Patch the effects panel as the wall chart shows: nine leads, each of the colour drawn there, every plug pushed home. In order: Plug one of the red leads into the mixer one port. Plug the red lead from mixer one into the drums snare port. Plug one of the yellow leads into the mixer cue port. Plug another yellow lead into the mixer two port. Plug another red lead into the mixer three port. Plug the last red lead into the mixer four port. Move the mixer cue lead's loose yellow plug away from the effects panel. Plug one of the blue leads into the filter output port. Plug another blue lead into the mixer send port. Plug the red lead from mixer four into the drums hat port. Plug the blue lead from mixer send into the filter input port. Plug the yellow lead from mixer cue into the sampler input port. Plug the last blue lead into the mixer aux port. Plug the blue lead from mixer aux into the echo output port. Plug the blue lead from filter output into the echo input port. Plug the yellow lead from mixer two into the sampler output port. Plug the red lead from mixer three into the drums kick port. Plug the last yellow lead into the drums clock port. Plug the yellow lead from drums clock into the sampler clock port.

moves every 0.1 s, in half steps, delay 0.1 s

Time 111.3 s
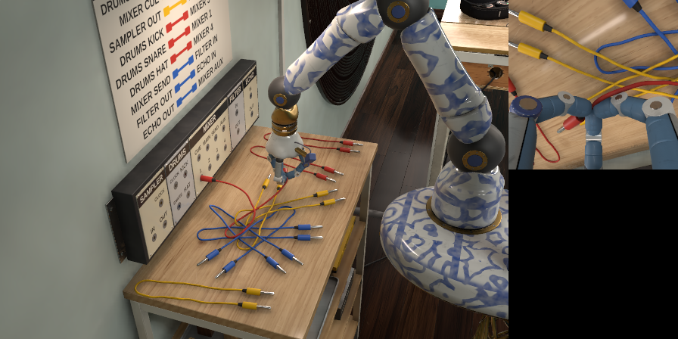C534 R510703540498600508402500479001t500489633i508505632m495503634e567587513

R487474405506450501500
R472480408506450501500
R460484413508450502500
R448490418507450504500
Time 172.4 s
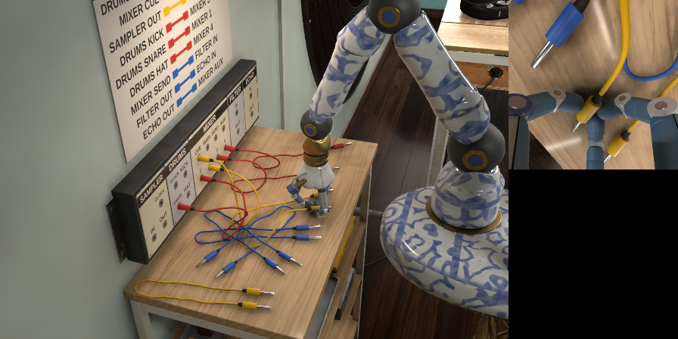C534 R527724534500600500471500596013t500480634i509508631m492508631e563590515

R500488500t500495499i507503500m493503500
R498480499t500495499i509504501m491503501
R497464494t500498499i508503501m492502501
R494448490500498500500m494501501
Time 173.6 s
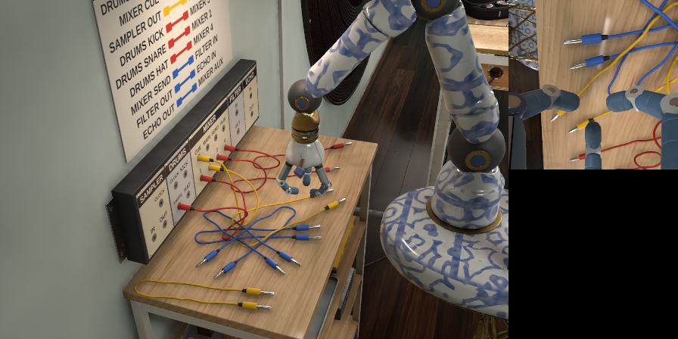C534 R519699520500600501420500560032t500476633i520512633m479512633e578581506

R454472447498396499500
R453476446500396500500
R450482446499396502500
R447484447497396501500
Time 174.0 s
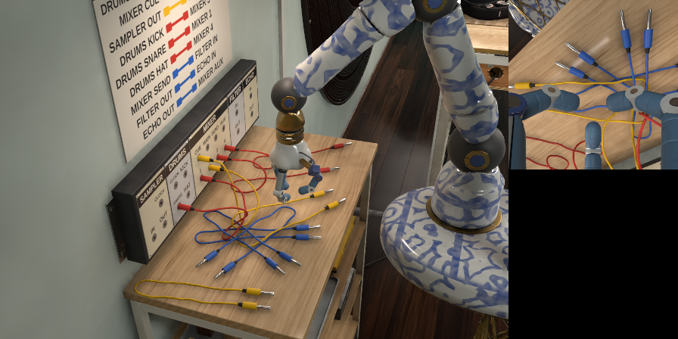C534 R510692509500600501401500490032t500476633i520512633m479512633e576582505

R445490451498396499500
R442494453500396500500
R440500456499396502500
R438502460499398502500
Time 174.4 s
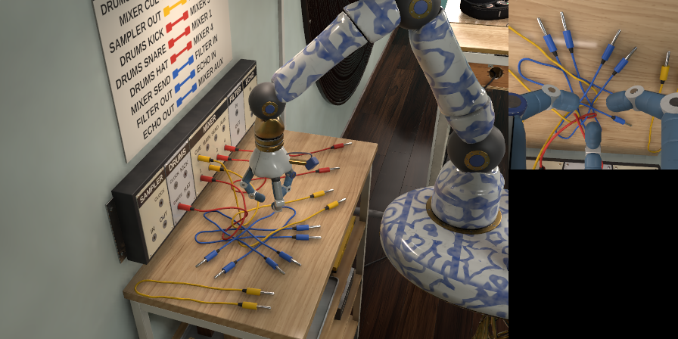C534 R499690498501600501435501424032t500476633i520512633m479512633e568586506

R434508467499398502500
R432514473499396502500
R431522484499396502500
R433526496499398502500
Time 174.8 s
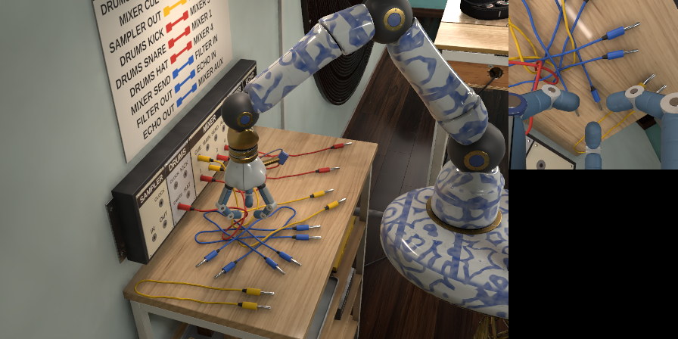C534 R486691491501600500504500400032t500476633i520512633m479512633e556594509

R441526506499406502500
R454524513499420502500
R470518513499442502500
R483512509499464502500
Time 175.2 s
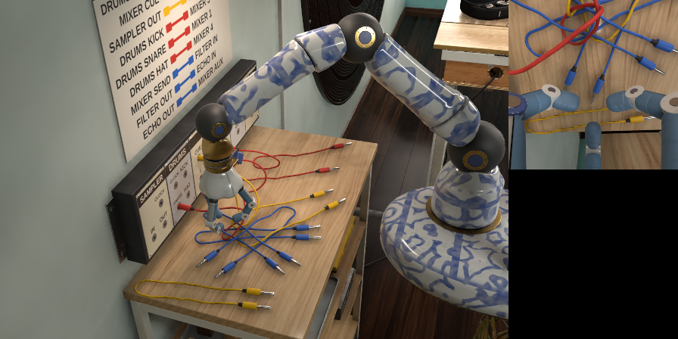C534 R473697491501600500565499424032t500476633i520512633m479512633e545605514

R493504505501482503500
hold
hold
hold
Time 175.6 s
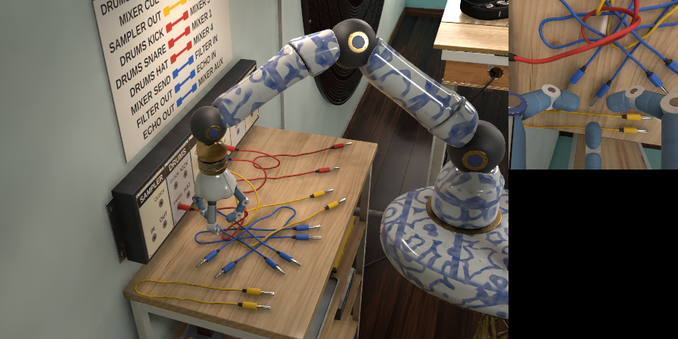C534 R471698492500600500577500437032t500476633i520512633m479512633e543607515

R500512504500502500500t500505500i496498500m504498500
R500528509500504500500
R499552513500508500500t500505500i496497500m505497500
R497568517500512500500t500501499i498499499m502499499
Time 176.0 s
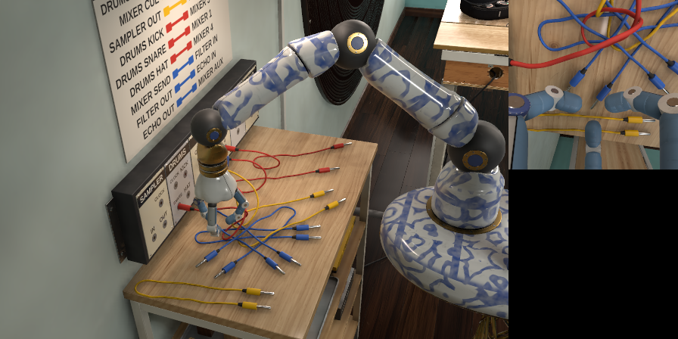C534 R471701493500600500576500436026t500479633i518511633m482511633e543608516

R497576517500512500500t500505497i492495495m508495495
R497576517499508502500t500499500i499499500m501499500
R500568512499504502500t500503498i495497497m505497497
R500558509498504499500t500500501i503502502m497502502
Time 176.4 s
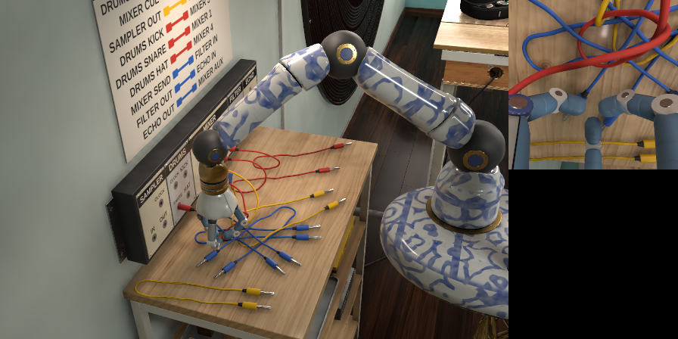C534 R470715496500600501572501430015t500483631i513507630m487507630e539614517

R500536504t500500502
R500520500
R500510500m499501501
hold
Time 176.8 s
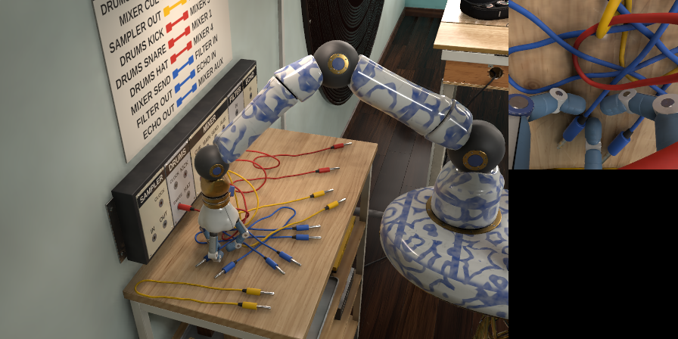C534 R470724498500600500570500429019t500482633i515509632m485509632e536619518

Ri500500501
hold
Rt500503500i498499500m502499500
R502494501t500505500i496498500m504497500
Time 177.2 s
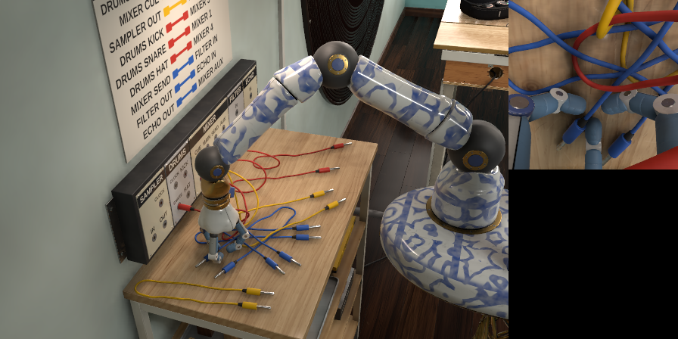C534 R470725498500600500570500429019t500483632i515509633m485509632e536619518

R502488501
R500488500t500504500i496498500m504497500
Rt500504500i496497500m504498500
Rt500504500i496497500m504498500
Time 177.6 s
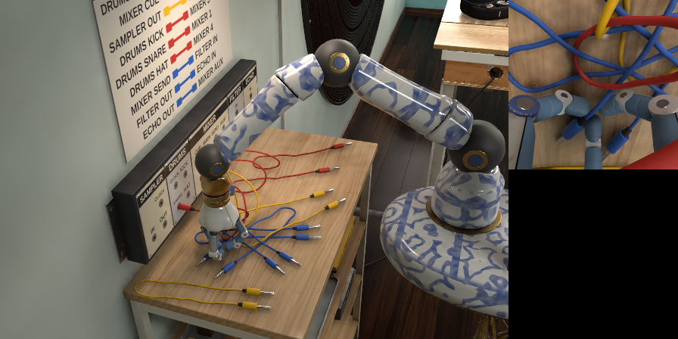C534 R470723498500600500570500429010t500488633i512507633m489507633e536618518

R500498500t500505500i495497500m505497500
Rt500505499i495497499
R500496500t500501499i496498499m506496499
R500492500i499499498m507495498
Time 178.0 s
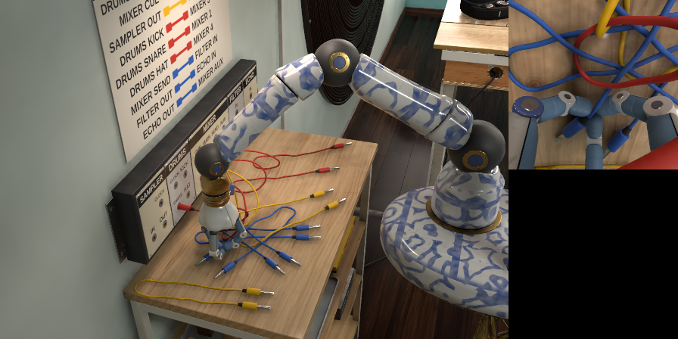C534 R470723498500600500570500429005t500490634i509506634m491507635e536618518

R500486500i499499498m507494497
R500472500m507494497
R500462500t500504497i494496496m505495495
R500462500t500507496i491494494m507494492
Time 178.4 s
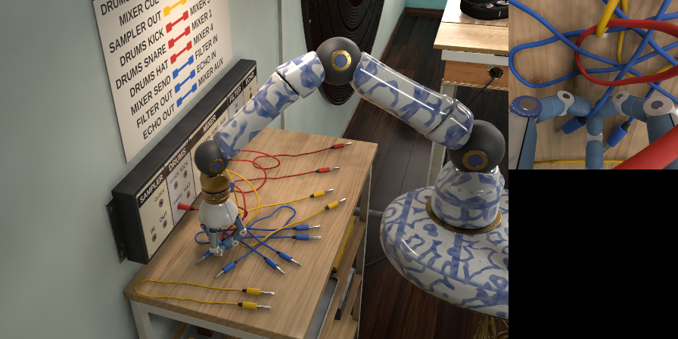C534 R470720498500600500570500429003t500489634i509506634m495505635e537617518

R502472501t500507496
R502484501t500507496i492495494m507494492
Rt500507496i491495493m508493492
R500498500t500508495i491494492m509493491
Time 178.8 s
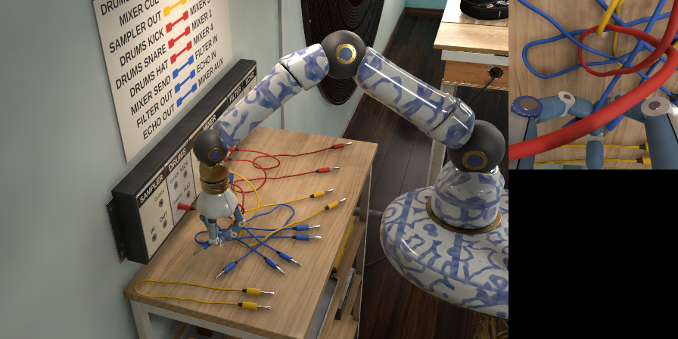C534 R470714498500600500570500429000t500490633i507504633m496505633e539614518

hold
hold
R499502502i491494493m509493492
R499508502
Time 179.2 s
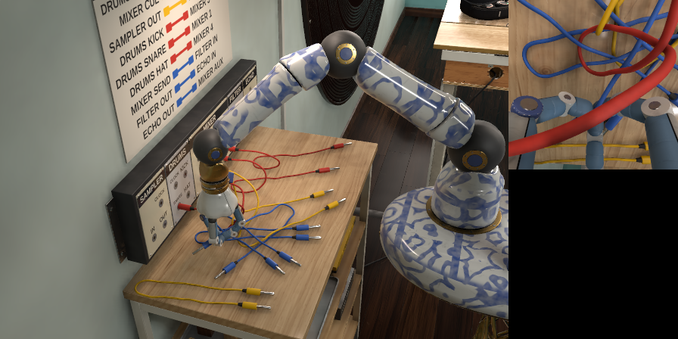C534 R470714498500600500570500429000t500490632i507504632m496504633e539614518

R500518500
R500528500
R500530500
R500528500
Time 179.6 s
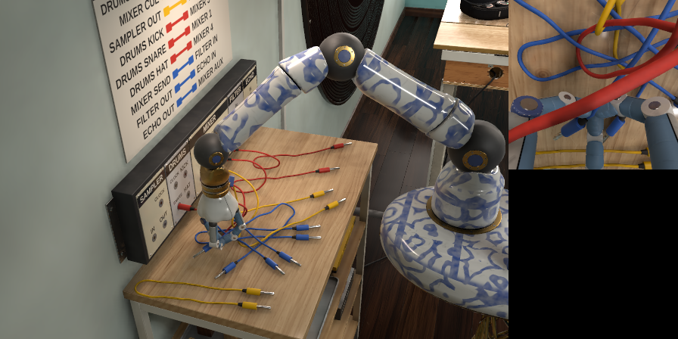C534 R470718498500600500570500429000t500490632i507504632m496504633e538615518

R500520500
R500514500
Rt500505497i493496495m506494494
Rt500504498i496497497m504495496
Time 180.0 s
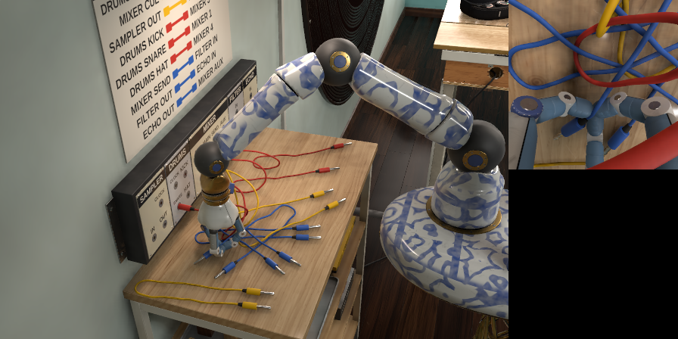C534 R470722498500600500570500429000t500490632i507504632m496505633e537618518

hold
hold
Rt500503499i497498498m503496497
Rt500498500i502501499m496500499
Rt500492500i508504499m489504499
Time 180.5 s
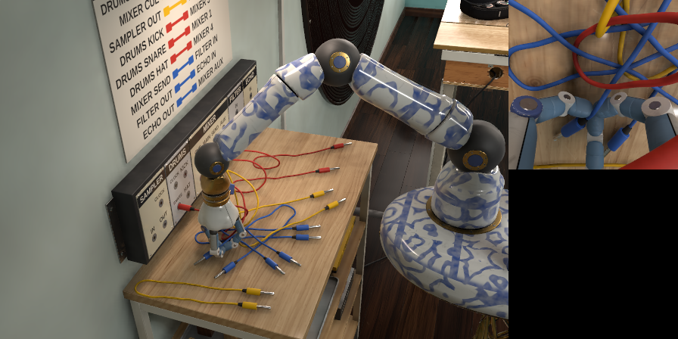C534 R470723498500600500570500429001t500490632i507505633m496505633e537618518

Rt500491500i510505500m488505499
Rt500493500m490505500
hold
Rm498501500
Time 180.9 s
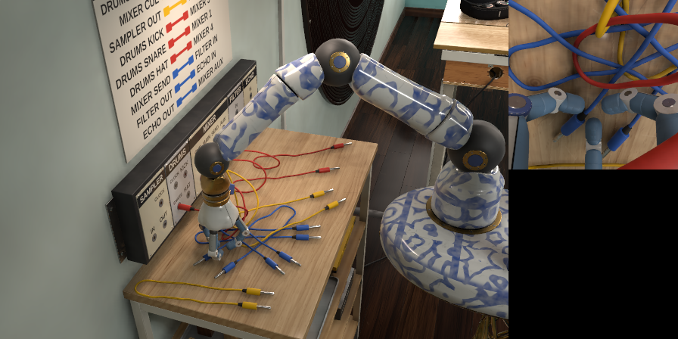C534 R470723498500600500570500429022t500481632i516509632m484510632e537618518

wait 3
R500498500
hold
R500496500
R500496500
R500496500
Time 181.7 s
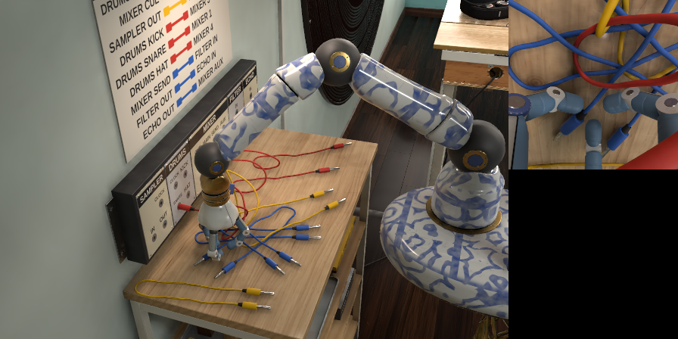C534 R470722498500600500570500429024t500480632i517510633m483510632e537618518

hold
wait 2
R502500501t500505500i496497500m504498500
R502502501
Rt500505500i495497500m504497500
